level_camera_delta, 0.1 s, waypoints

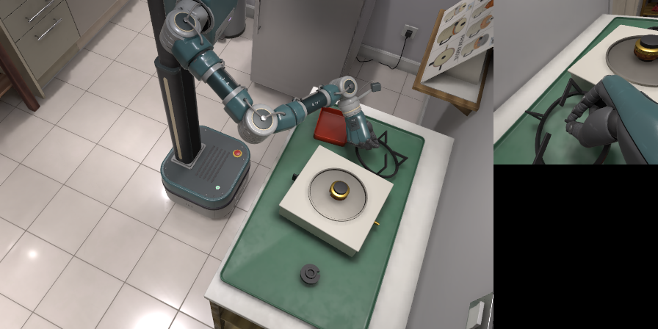R 462 1112 759, 69 72 -7, -15 5 -99, 0, tips 14 38 124, 17 50 124, 6 45 63, -10 44 56, -22 42 51. Base. Camera 1216, 3 85 52, 100 -3 0

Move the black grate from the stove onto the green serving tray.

R498531498500499499500t509539477i507468478m500500500r500500500l501499500 B500501500
